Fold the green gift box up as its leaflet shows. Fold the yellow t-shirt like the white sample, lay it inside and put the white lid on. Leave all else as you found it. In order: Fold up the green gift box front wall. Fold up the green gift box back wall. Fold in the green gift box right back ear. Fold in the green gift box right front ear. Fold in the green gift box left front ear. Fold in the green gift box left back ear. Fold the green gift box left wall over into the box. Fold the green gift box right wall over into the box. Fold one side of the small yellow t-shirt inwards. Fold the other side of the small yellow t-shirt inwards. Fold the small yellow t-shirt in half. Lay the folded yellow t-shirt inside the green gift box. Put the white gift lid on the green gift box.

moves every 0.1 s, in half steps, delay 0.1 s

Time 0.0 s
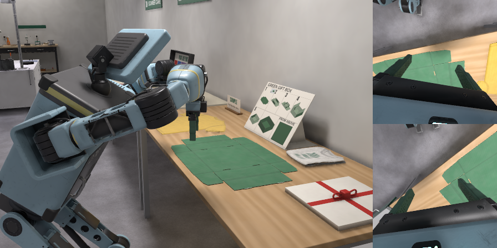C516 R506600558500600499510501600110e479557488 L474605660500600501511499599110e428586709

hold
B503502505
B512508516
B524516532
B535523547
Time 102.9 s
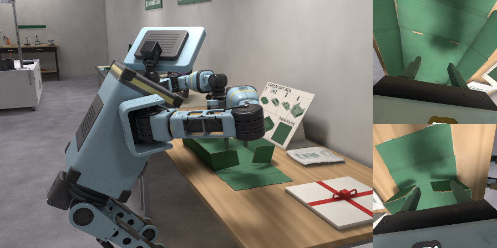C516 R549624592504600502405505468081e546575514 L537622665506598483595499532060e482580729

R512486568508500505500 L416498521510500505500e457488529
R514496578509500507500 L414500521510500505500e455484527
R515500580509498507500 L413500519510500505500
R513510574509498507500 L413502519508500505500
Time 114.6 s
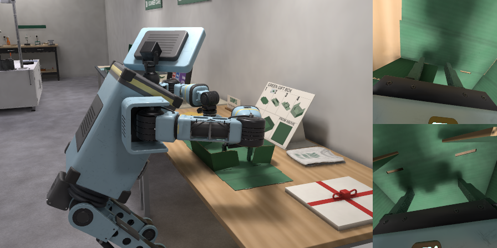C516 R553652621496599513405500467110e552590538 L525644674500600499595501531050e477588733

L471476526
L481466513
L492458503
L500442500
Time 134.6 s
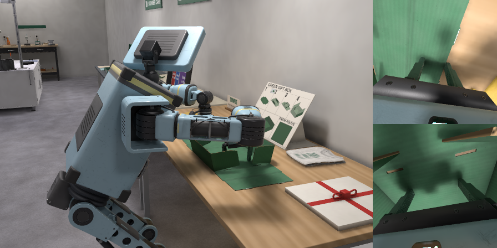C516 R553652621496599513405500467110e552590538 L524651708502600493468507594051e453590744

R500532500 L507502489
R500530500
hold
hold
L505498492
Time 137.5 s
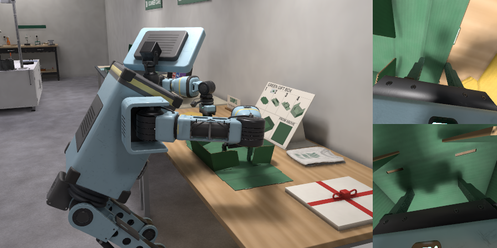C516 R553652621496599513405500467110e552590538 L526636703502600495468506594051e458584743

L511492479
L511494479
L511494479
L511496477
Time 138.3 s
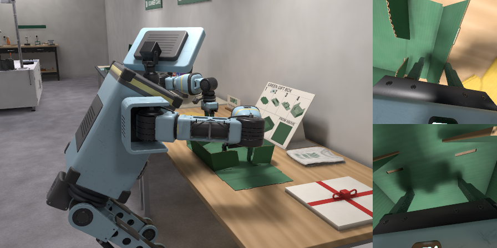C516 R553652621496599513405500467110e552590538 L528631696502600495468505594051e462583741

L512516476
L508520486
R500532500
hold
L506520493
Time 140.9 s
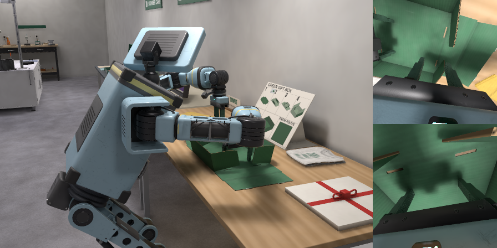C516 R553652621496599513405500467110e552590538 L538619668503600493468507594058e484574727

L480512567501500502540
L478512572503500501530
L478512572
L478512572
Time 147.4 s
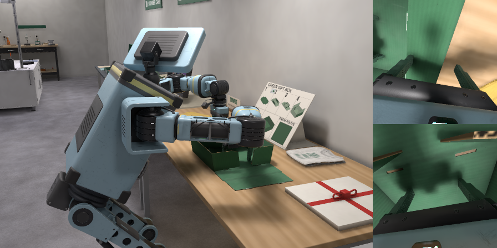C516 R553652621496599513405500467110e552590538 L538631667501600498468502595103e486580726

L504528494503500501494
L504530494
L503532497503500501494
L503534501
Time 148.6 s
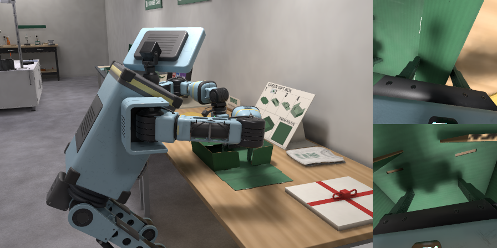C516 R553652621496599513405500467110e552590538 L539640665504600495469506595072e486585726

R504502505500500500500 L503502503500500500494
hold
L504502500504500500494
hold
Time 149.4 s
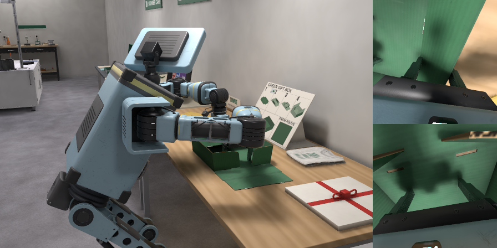C516 R554652622495599513406500467110e552590538 L539640665504600494469507595057e485586727

R499474498496502500500 L500502500503500501494
R501452497495502498500
R500434496492500496500 L500502500500500500494
R500426494490500497500 L500502500500500500500
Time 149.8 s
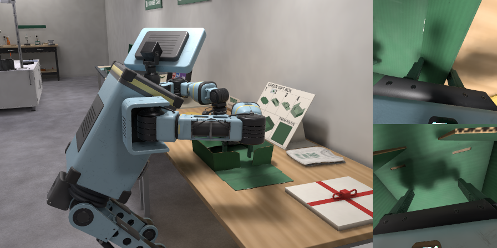C516 R554644621496599510405500468110e553585540 L539640665504600494469507595051e485586726

R500426494489500498500e499452513 L500502500500500500494
R503432490490500497500e496448508
R505440483490502497500e496456500
R511458466493502498500 L500502500503500501494
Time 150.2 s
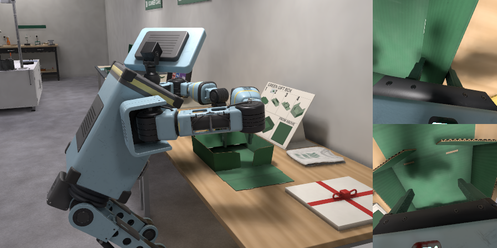C516 R554630620499600503405500468110e552577541 L539640665504600493469508595048e485586727

R517478449
R521492441
R519498442 L500500500500500500494
R516502451
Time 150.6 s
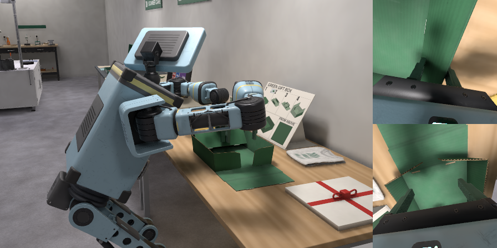C516 R557624610499600500405500469110e551574533 L539640665503600494469506595045e486586726

R513502465
R508500480 L500500500500500500494
hold
hold
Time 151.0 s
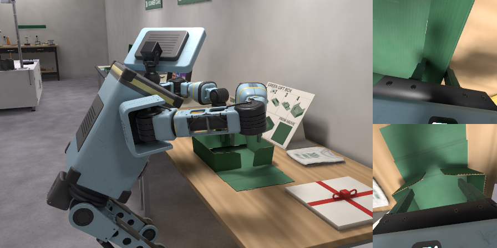C516 R560624602499600500405499469110e550575526 L539640665504600494469507595040e485586726

L500502500500500500494
R500502500500500500492
R502512495
R505520490499498498500 L500500500500500500494
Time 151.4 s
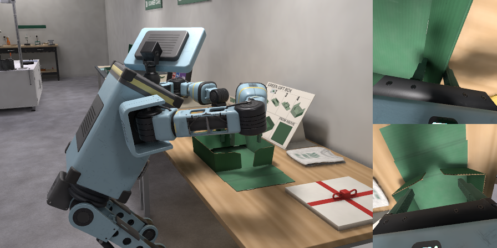C516 R560624602499600500405499469102e550575525 L539640666504600494469507595037e485586726

R506524487
R505522490
R504514494 L500500500500500500494
hold
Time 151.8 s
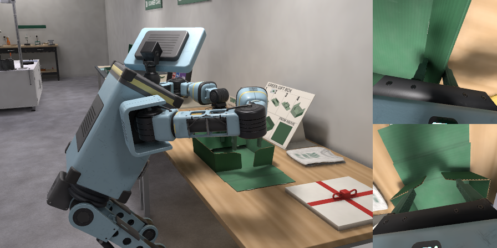C516 R561629599500600500405500468102e550578523 L539640666504600494469507595033e485586726

hold
L502500499500500500494
hold
R500502500 L500500500
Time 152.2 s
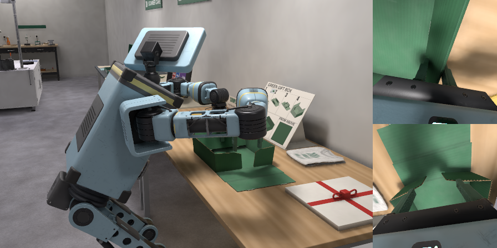C516 R561629599500600500405500468102e549578523 L539640665504600494469507595029e486586726

R500506500
R500508500 L500500500500500500490
R500508500e499496498 L500500500500500500490
R500508500500500500496 L500500500500500500506
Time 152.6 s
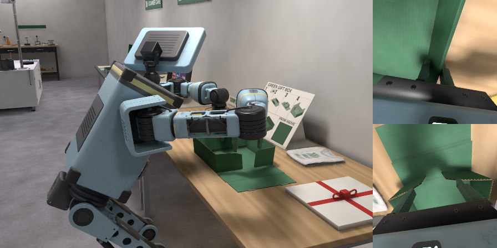C516 R561630599500600500405500468102e550578523 L539640666504600494469507595022e486586726

hold
hold
R500500500500500500495 L500500500500500500497
R500502500
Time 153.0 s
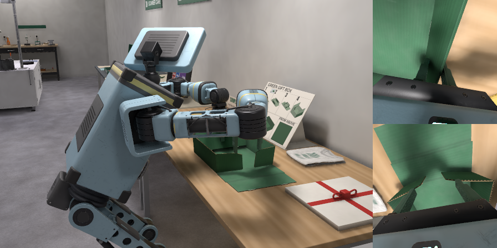C516 R561631599500600500405500468098e549578523 L539640665504600494469507595029e486586726

R502504499500500500496
hold
R499506498
R500506500
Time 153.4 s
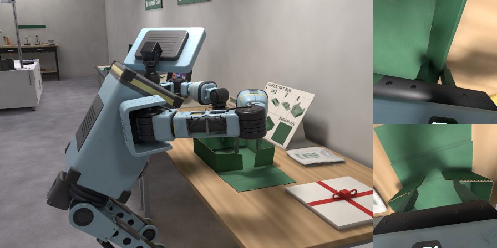C516 R561631599500600500405500468089e549578523 L539640665504600494469507595027e486586726

R500500500
hold
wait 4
L500500500500500500503
L500504500501500502500
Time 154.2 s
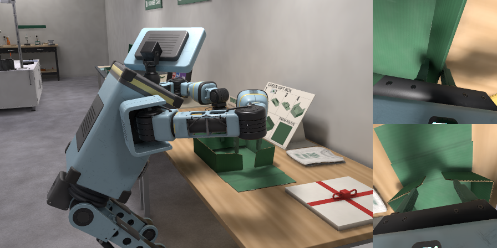C516 R561631599500600500405500468089e549578523 L539640665504600494469507595027e486586726

L500508500503500503500
L500514500504498505500
L500516500506498504497
L500516500505500502500
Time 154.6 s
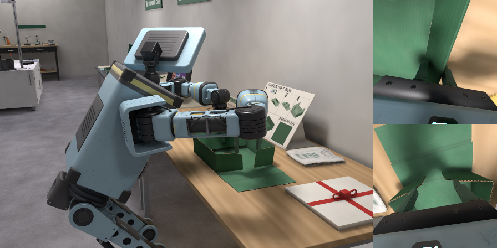C516 R561631599500600500405500468089e549578523 L539641665501600496468504595031e487586725

L500516500505500502500
L499518503505500502496
L499518503
L499520503
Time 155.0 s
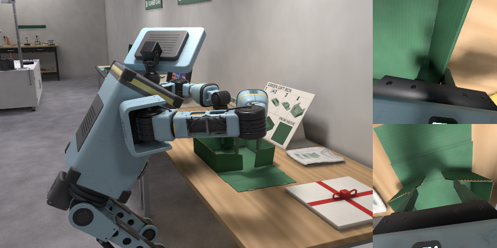C516 R561631599500600500405500468089e549578523 L539643665500600500468500595026e488587724

L499518503
L502498499500500500496
L501494497500500500504
hold
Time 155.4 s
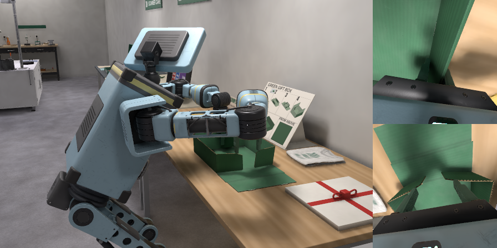C516 R561631599500600500405500468089e549578523 L540644665500600500468500595022e488587724

L500500500500500500509
L500500500500500500490
L500500500500500500497
L500500500500500500505
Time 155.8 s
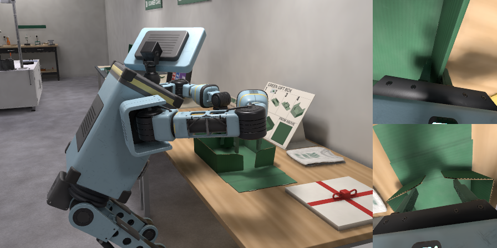C516 R561631599500600500405500468089e549578523 L539644665500600500468500595016e488587724

hold
L500498500500500500497
L500500500500498500492
hold
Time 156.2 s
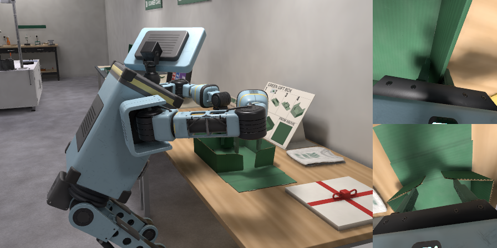C516 R561631599500600500405500468089e549578523 L539644665500600500468500595018e488587724

L499500503500500500494
hold
L499500503500500500493
L499500503
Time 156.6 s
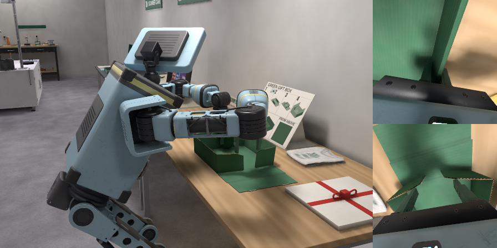C516 R561631599500600500405500468089e549578523 L539644666500600500468500595012e488587724

L500500504
L499500503500500500495
L499500503
hold
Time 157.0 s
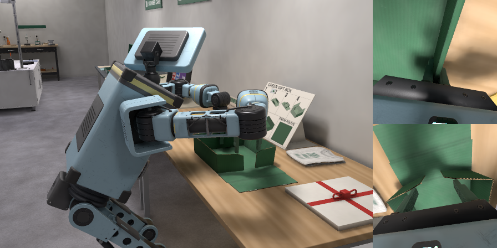C516 R561631599500600500405500468089e549578523 L539644666500600500468500595009e488587724

hold
L499498498498500501497
hold
hold
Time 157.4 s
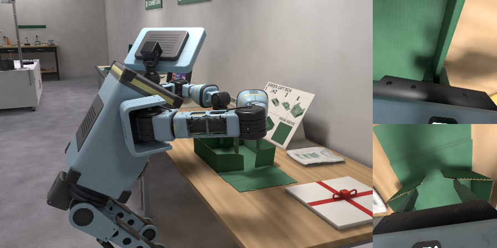C516 R561631599500600500405500468089e549578523 L539644666500600500468500595009e488587724

hold
hold
L500498500
L499496498
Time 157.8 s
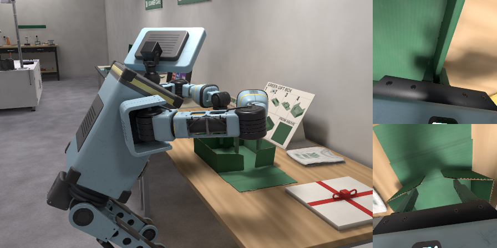C516 R561631599500600500405500468089e549578523 L539644666500600500468500595009e488587724

hold
hold
hold
L500500500499500498504
hold
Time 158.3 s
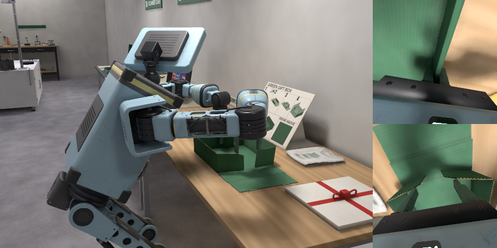C516 R561631599500600500405500468089e549578523 L539644666499600501468499595008e488587724

hold
hold
hold
L500504500
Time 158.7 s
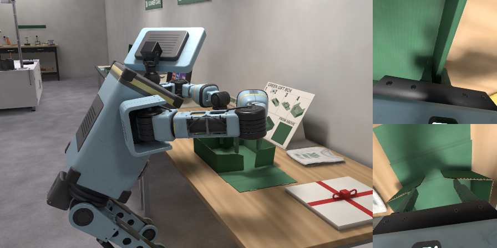C516 R561631599500600500405500468089e549578523 L539644666500600500468500595013e488587724

L500508500
L500512500
L500512500
L500516500
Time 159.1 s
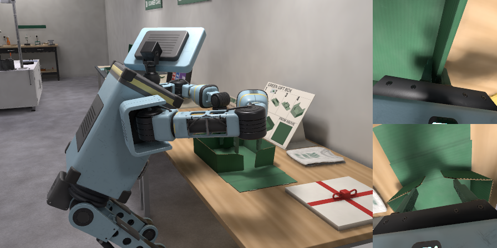C516 R561631599500600500405500468089e549578523 L539645666500600500468500595013e488588724

L500516500
L499516498
L499516498
L499516498
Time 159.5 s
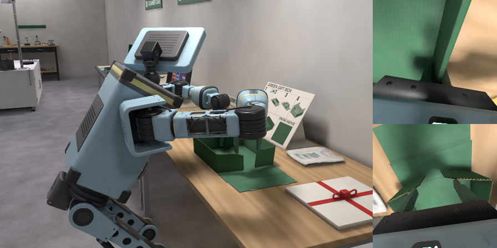C516 R561631599500600500405500468089e549578523 L539647666501600500468500595014e488589724

L500514500
L500514500
L500510500
L500510500
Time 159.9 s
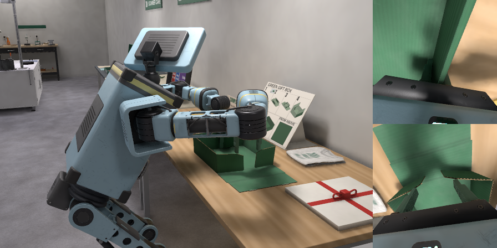C516 R561631599500600500405500468089e549578523 L539649666500600500468500595014e488590724

L499510498
L499510498
L499512498
L500514500
L500516500
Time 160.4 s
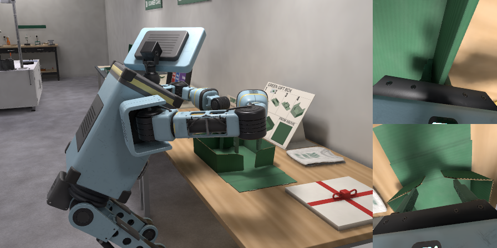C516 R561631599500600500405500468089e549578523 L539650666500600500468500595014e488590724

hold
hold
L500514500500500500493
L500514500500500500493
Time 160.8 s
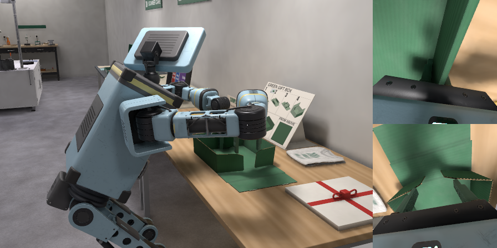C516 R561631599500600500405500468089e549578523 L539650667500600501468499595009e488591724

L499514498498500501495
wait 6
L499516498
hold
L499518498
hold
hold
L499518498500500500508
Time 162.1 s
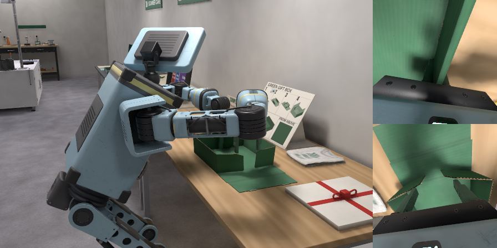C516 R561631599500600500405500468089e549578523 L539650667500600500468500595008e488591724

hold
hold
hold
L499520498
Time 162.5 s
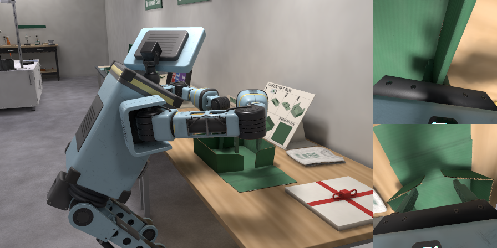C516 R561631599500600500405500468089e549578523 L539650667500600500468500595009e488591724

hold
L499522498
hold
L499524498
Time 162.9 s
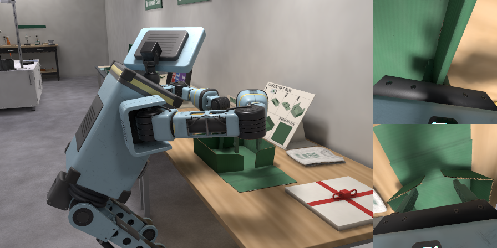C516 R561631599500600500405500468089e549578523 L539650667500600500468500595009e488591724

hold
L499526498
hold
hold
hold
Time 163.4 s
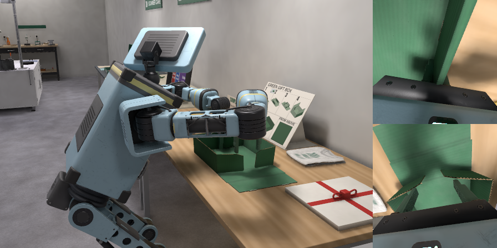C516 R561631599500600500405500468089e549578523 L539650667500600500468500595009e488591724

hold
L503502501
hold
hold
hold
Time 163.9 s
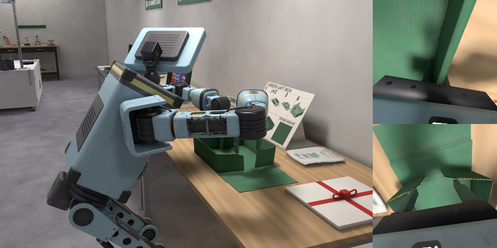C516 R561631599500600500405500468089e549578523 L539650667500600500468500595009e488591724

L500500500
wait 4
L500500500
hold
hold
hold
L500500500500500500511
hold
hold
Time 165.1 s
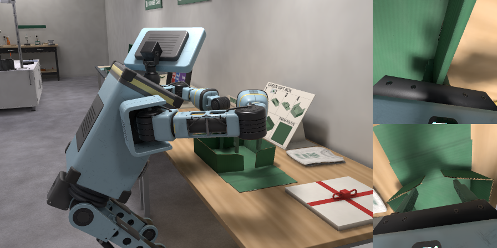C516 R561631599500600500405500468089e549578523 L539650667500600500468500595012e488591724

hold
hold
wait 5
L498516501503500501497
L496528500505500502500
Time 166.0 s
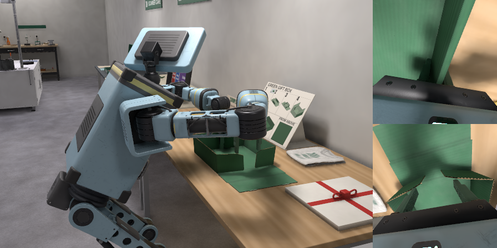C516 R561631599500600500405500468089e549578523 L539650667500600500468500595020e487591724

L496528501508500504497
L496526501510500503500
L496524500508500504497
L497524499
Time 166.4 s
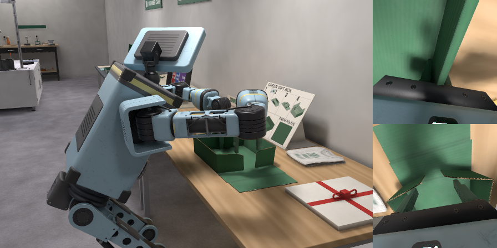C516 R561631599500600500405500468089e550578523 L539651667499600503468497595012e489591723

L497524499503500503497
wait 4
L497526499
L496532500
L496536500
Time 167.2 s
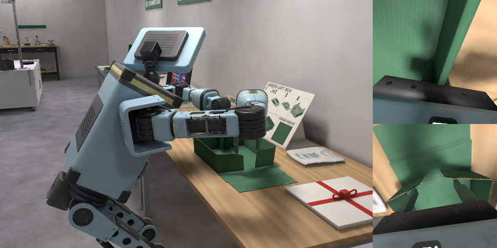C516 R561631599500600500405500468089e549578523 L539651667499600503468497595010e488591723

L496538501
L496540501505502502496
L496540501505502502508
L496542501
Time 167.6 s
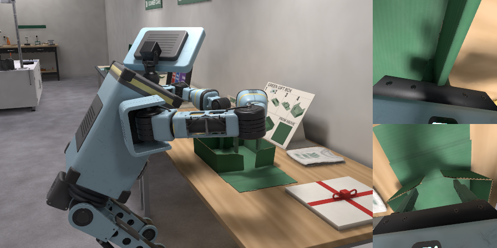C516 R561631599500600500405500468089e549578523 L539651667499600503468497595010e488591723

hold
hold
hold
hold
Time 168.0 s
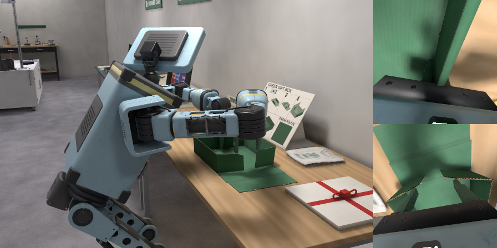C516 R561631599500600500405500468089e549578523 L539651667499600503468497595011e488591723

hold
L496542501
hold
hold
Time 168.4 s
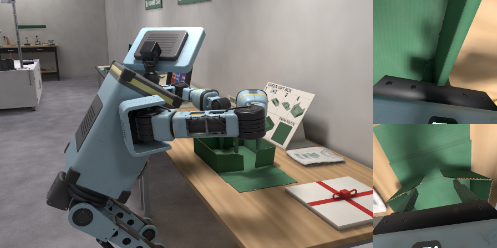C516 R561631599500600500405500468089e549578523 L539651667499600503468497595011e488592723

hold
hold
hold
hold
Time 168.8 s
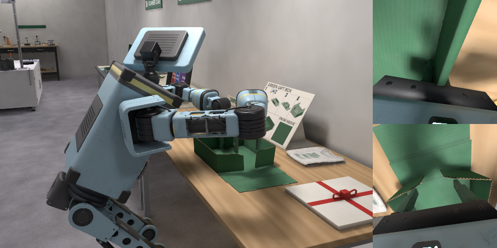C516 R561631599500600500405500468089e549578523 L539651667499600503468497595011e489592723

hold
hold
hold
L496542501505500502490
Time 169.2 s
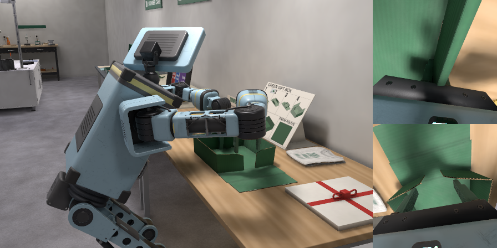C516 R561631599500600500405500468089e549578523 L539651667499600503468497595011e489592723

hold
hold
hold
hold
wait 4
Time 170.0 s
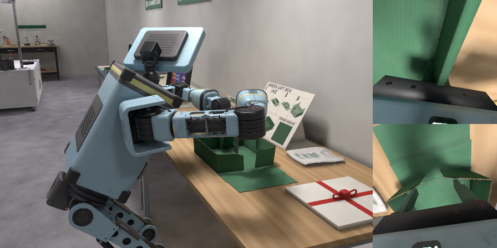C516 R561631599500600500405500468089e549578523 L539651667499600502467498595009e488592723

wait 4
L496544501
hold
L496542501
hold
hold
L496538501
L496530501
L496526501
L496522500
